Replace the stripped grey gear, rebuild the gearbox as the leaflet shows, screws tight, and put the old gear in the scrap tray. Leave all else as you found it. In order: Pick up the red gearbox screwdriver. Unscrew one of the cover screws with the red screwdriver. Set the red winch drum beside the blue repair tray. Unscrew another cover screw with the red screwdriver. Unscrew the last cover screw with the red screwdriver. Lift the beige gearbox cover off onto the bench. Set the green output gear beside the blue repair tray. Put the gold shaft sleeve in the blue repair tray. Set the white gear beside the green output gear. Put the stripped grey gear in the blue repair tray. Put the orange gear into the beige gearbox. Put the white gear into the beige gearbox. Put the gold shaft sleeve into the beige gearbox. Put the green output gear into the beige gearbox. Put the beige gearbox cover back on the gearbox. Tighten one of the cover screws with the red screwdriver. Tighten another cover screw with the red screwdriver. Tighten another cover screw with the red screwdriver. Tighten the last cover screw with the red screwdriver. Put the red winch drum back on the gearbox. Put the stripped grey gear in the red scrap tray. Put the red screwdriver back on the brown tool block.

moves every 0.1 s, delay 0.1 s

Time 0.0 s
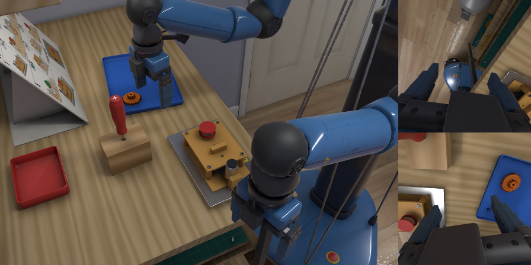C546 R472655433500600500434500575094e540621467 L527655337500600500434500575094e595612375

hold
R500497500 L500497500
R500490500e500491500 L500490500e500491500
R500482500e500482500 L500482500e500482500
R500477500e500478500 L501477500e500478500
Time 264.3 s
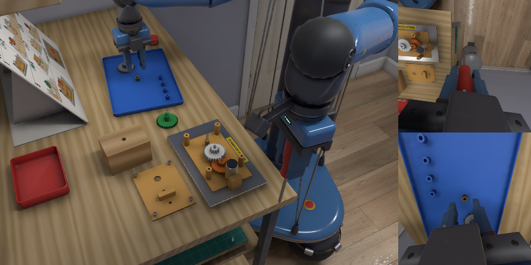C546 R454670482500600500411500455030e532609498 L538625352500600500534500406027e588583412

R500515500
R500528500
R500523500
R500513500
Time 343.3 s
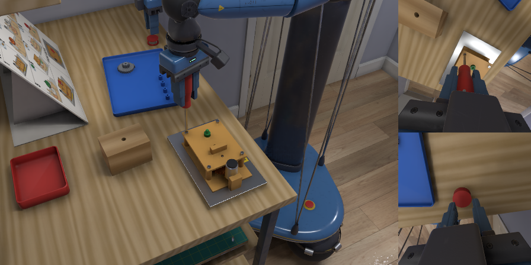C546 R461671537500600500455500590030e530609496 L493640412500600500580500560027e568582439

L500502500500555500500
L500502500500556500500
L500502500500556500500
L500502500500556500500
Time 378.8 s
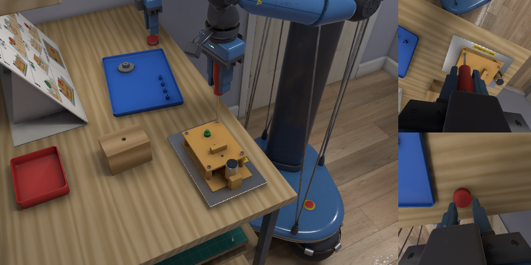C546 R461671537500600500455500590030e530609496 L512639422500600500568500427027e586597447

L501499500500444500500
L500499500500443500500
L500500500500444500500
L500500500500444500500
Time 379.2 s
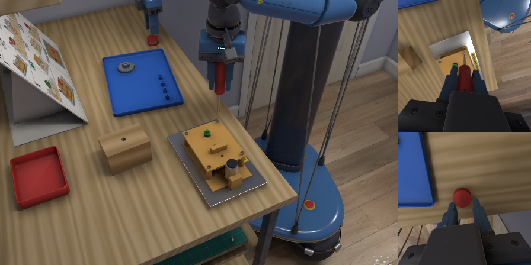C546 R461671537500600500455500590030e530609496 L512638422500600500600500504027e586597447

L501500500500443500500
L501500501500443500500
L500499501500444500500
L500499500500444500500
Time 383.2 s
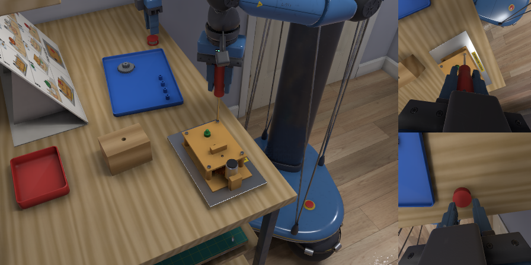C546 R461671537500600500455500590030e530609496 L512640422500600500595500468027e586597447

L500502500500552500500
L500502500500532500500
L500502500500512500500
hold
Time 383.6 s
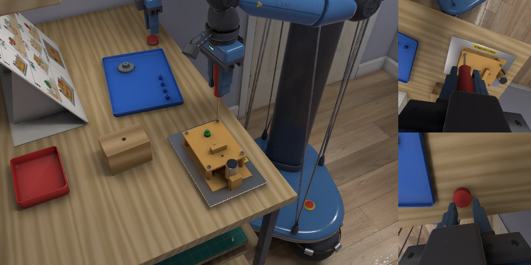C546 R461671537500600500455500590030e530609496 L512640422500600500553500415027e586597447

hold
L500498500500497500500
L500495500500491500500
L500495500500472500500
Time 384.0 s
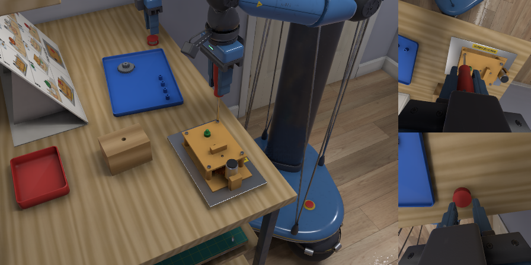C546 R461671537500600500455500590030e530609496 L512640422500600500553500415027e586597447

L500497500500453500500
L501499500500445500500
L501499500500444500500
L501499500500444500500
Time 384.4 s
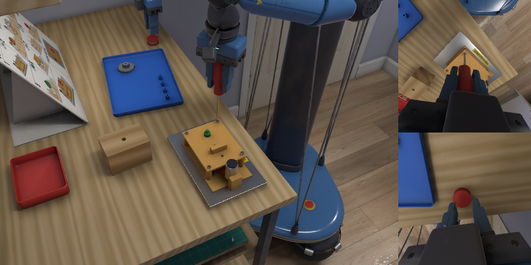C546 R461671537500600500455500590030e530609496 L512638422500600500592500461027e586597447

L500500500500444500500
L500500500500444500500
L500500501500443500500
L501499501500443500500
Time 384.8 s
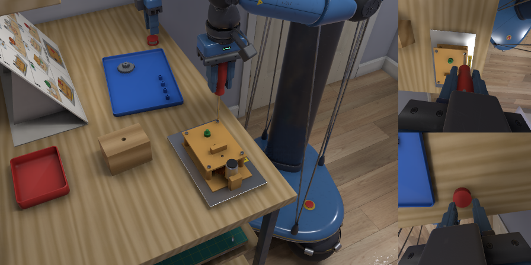C546 R461671537500600500455500590030e530609496 L512638422500600500589500545027e586597447

L501499500500444500500
L500500500500443500500
L500500500500443500500
L500500500500444500500
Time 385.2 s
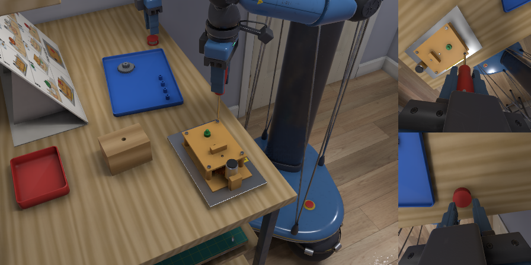C546 R461671537500600500455500590030e530609496 L512638422500600500522500598027e586597447

L500499501501444500500
L500499501500443500500
L500499500500443500500
L500500500500443500500
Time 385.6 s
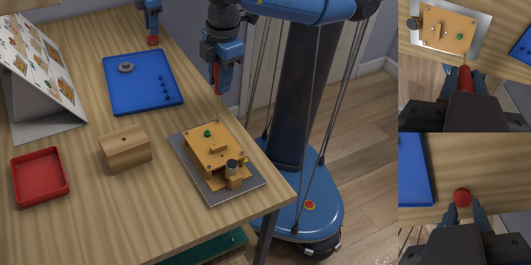C546 R461671537500600500455500590030e530609496 L512638422500600500439500579027e586597447

L500500500500444500500
L500500500500444501500
L500500500500443501500
L500502500500443500500
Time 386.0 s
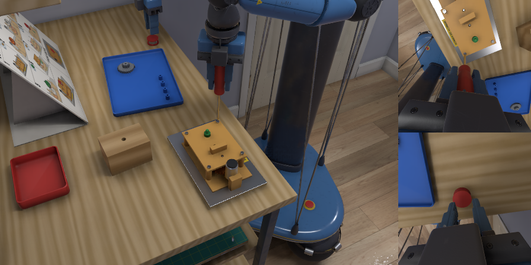C546 R461671537500600500455500590030e530609496 L512639422500600500400500504027e586597447

L500504500500448500500
L500504500500472500500
L500503500500498500500
L500503500500511500500
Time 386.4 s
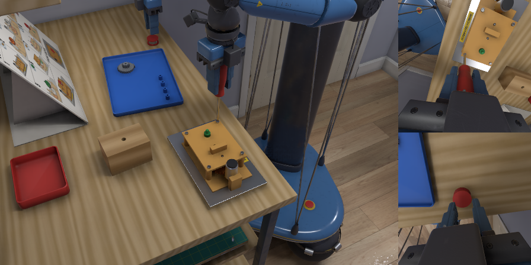C546 R461671537500600500455500590030e530609496 L512640422500600500420500439027e586597447

L500502500500519500500
L500502500500534500500
L500502500500548500500
L500502500500554500500
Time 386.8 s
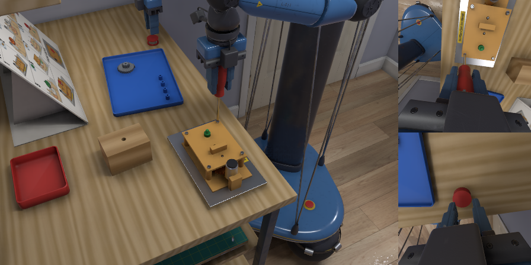C546 R461671537500600500455500590030e530609496 L512640422500600500406500467027e586597447

L500502500500556500500
L501502500500556500500
L501502500500556500500
L500502500500556500500
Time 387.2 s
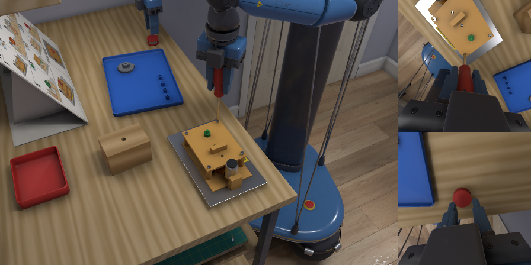C546 R461671537500600500455500590030e530609496 L512640422500600500412500548027e586597447

L500502500500556500500
L500502500500556500500
L500502500500556500500
L500502500500556500500
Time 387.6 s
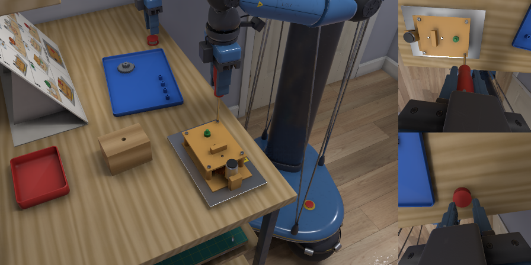C546 R461671537500600500455500590030e530609496 L512640422500600500478500598027e586597447

L500502500500556500500
L500502500500556500500
L500502500500556500500
L500502500500556500500
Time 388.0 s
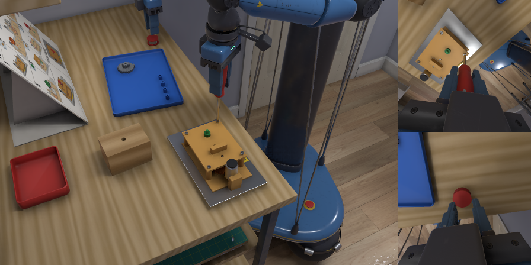C546 R461671537500600500455500590030e530609496 L512640422500600500559500581027e586597447

L500502500500555500500
L500502500500555500500
L500502500500556500500
L500502500500556500500
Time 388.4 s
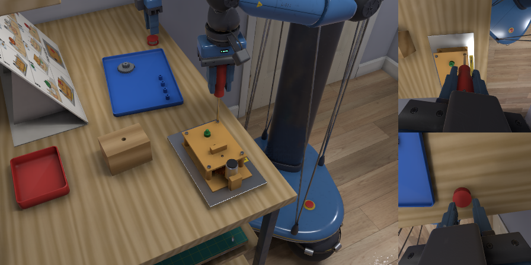C546 R461671537500600500455500590030e530609496 L512640422500600500600500510027e586597447

L500502500500556500500
L500502500500556500500
L500502500500552500500
L500502500500532500500
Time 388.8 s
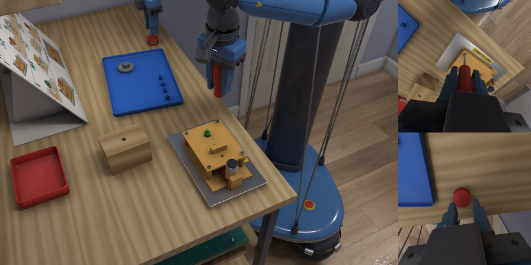C546 R461671537500600500455500590030e530609496 L512640422500600500573500432027e586597447

L500502500500511500500
hold
hold
L500498500500498500500
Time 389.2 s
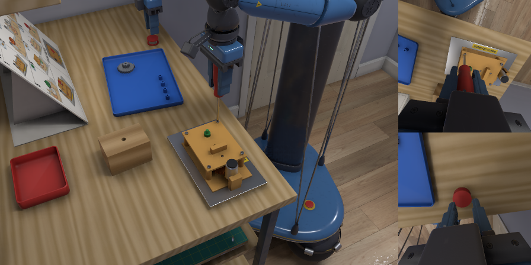C546 R461671537500600500455500590030e530609496 L512640422500600500551500414027e586597447

L501495500500492500500
L500495500500473500500
L500497500500453500500
L501499500500445500500
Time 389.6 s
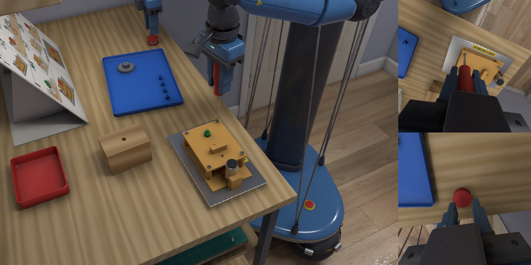C546 R461671537500600500455500590030e530609496 L512639422500600500568500427027e586597447

L501499500500444500500
L500499500500443500500
L500500500500443500500
L500500500500444500500
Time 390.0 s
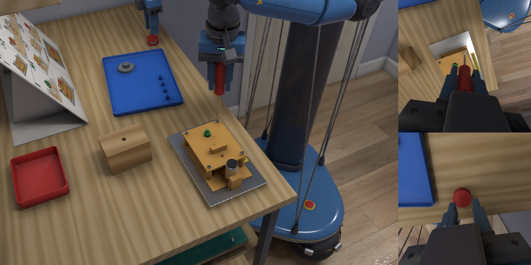C546 R461671537500600500455500590030e530609496 L512638422500600500600500504027e586597447

L501500500500444500500
L501499500500444500500
L501499501500443500500
L500500501500443500500
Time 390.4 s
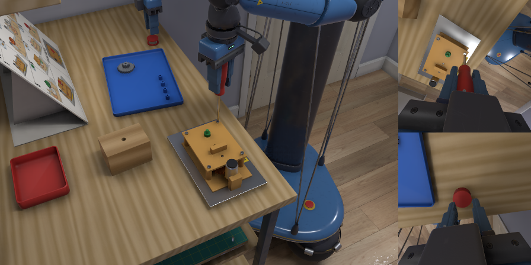C546 R461671537500600500455500590030e530609496 L512639422500600500561500579027e586597447

L500500500500443500500
L500499500500444500500
L500499500500444500500
L500500500500443500500
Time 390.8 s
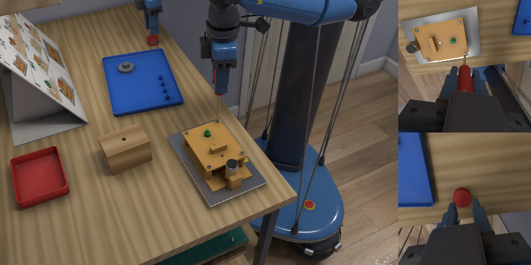C546 R461671537500600500455500590030e530609496 L512639422500600500478500598027e586597447

L500500501500443500500
L500500501500443500500
L500500500500444500500
L500500500500444501500
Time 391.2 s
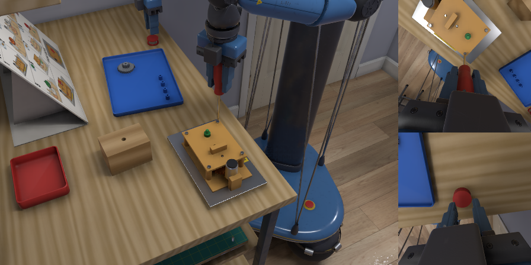C546 R461671537500600500455500590030e530609496 L512639422501600500411501545027e586597447

L500500500500444501500
L500502500500443500500
L500503500500448500500
L500503500500472500500
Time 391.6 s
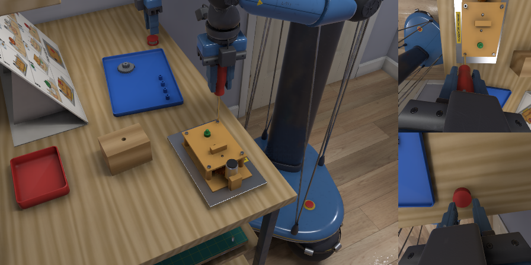C546 R461671537500600500455500590030e530609496 L512639422500600500408500461027e586597447

L500503500500497500500
L500503500500511500500
L500503500500519500500
L500502500500534500500
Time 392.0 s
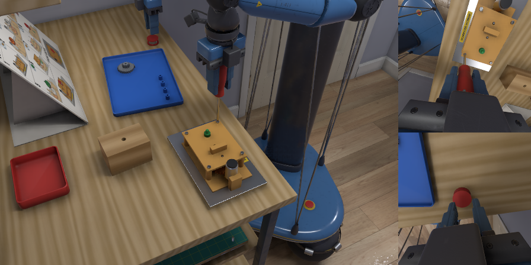C546 R461671537500600500455500590030e530609496 L512640422500600500416500446027e586597447

L501502500500548500500
L501502500500554500500
L500502500500556500500
L500502500500556500500
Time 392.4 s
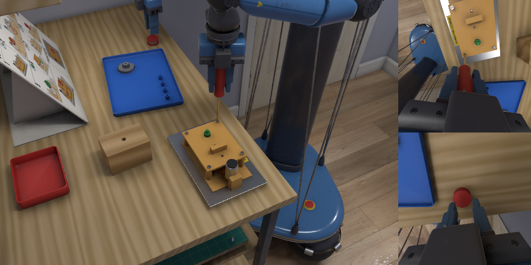C546 R461671537500600500455500590030e530609496 L512640422500600500400500507027e586597447

L500502500500556500500
L500502500500556500500
L500502500500556500500
L500502500500555500500
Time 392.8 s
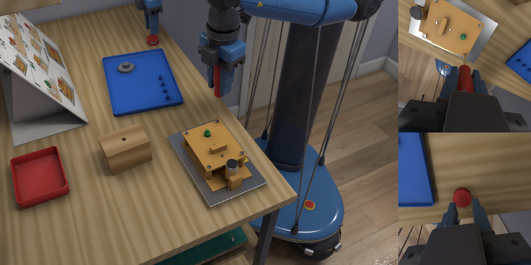C546 R461671537500600500455500590030e530609496 L512640422500600500440500580027e586597447

L500502500500556500500
L500502500500556500500
L500502500500556500500
L500502500500556500500
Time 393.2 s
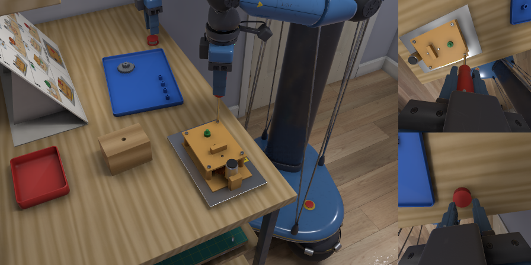C546 R461671537500600500455500590030e530609496 L512640422500600500520500598027e586597447

L500502500500556500500
L500502500500556500500
L500502500500555500500
L500502500500555500500
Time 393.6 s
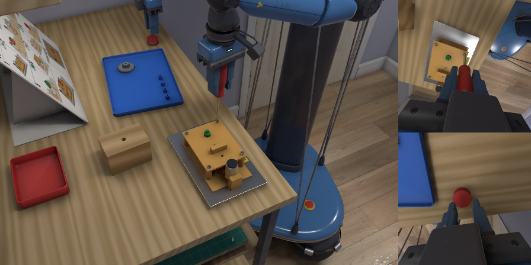C546 R461671537500600500455500590030e530609496 L512640422500600500587500550027e586597447

L500502500500556500500
L500502500500556500500
L500502500500556500500
L500502500500556500500
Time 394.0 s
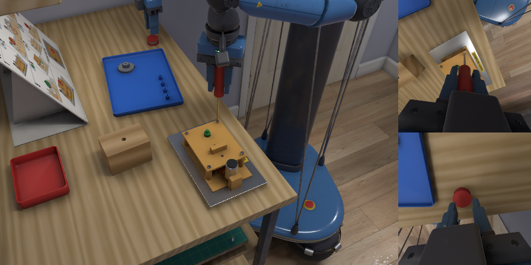C546 R461671537500600500455500590030e530609496 L512640422500600500595500468027e586597447

L500502500500552500500
L500502500500532500500
L500502500500511500500
hold
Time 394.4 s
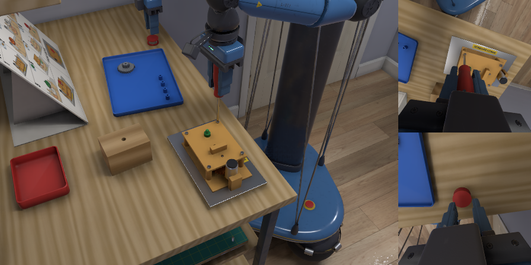C546 R461671537500600500455500590030e530609496 L512640422500600500553500415027e586597447

hold
L500498500500498500500
L500495500500492500500
L500495500500473500500
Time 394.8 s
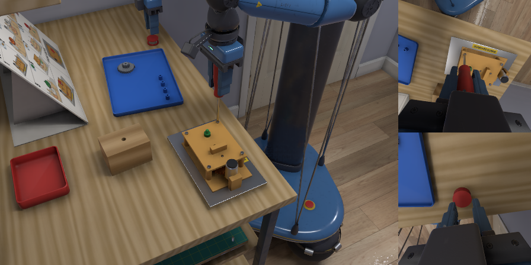C546 R461671537500600500455500590030e530609496 L512640422500600500553500415027e586597447

L501497500500453500500
L501499500500445500500
L501499500500443500500
L500499500500443500500
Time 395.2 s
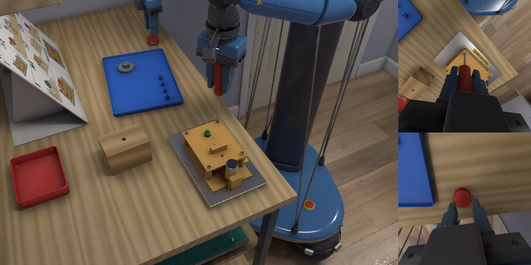C546 R461671537500600500455500590030e530609496 L512639422500600500592500461027e586597447

L500500500500444500500
L500500500500444500500
L501500500500444500500
L501499501500443500500
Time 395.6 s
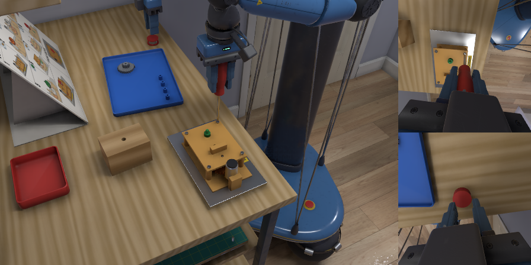C546 R461671537500600500455500590030e530609496 L512639422500600500589500546027e586597447

L500499501500443500500
L500500500500444500500
L500500500500444500500
L500500500500443500500
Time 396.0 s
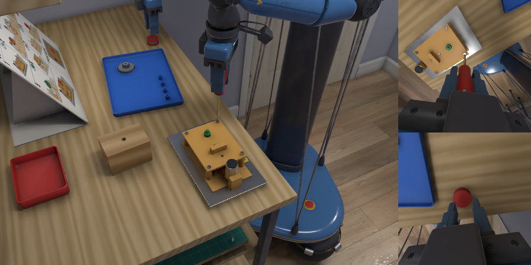C546 R461671537500600500455500590030e530609496 L512639422500600500522500598027e586597447

L500499500500443500500
L500499500500444500500
L500500501500443500500
L500500501500443500500
